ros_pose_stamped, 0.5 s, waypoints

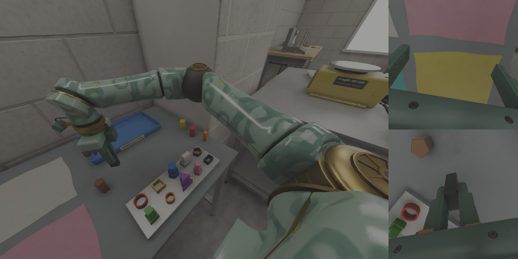R 567 -56 117, 0 0 -100, 86 -51 0, 14. L 451 296 180, -1 0 -100, -99 12 1, 110. Base. Camera 182 -60 460, 55 -54 -63, -70 -71 0
right_pose: {position: {x: 0.5672, y: -0.0563, z: 0.1171}, orientation: {x: -0.869, y: -0.495, z: -0.001, w: 0.002}}
right_gripper: {position: 0.0140}
left_pose: {position: {x: 0.4513, y: 0.2963, z: 0.1798}, orientation: {x: 0.665, y: -0.747, z: -0.006, w: 0.003}}
left_gripper: {position: 0.1100}
base: {forward: 0.0000, left: 0.0000, turn_left: 0.000}

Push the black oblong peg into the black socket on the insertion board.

right_pose: {position: {x: 0.4559, y: -0.2237, z: 0.1354}, orientation: {x: -0.768, y: -0.640, z: 0.003, w: 0.004}}
right_gripper: {position: 0.0003}
left_pose: {position: {x: 0.4511, y: 0.2961, z: 0.1801}, orientation: {x: 0.665, y: -0.747, z: -0.006, w: 0.003}}
base: {forward: 0.0002, left: -0.0001, turn_left: 0.000}
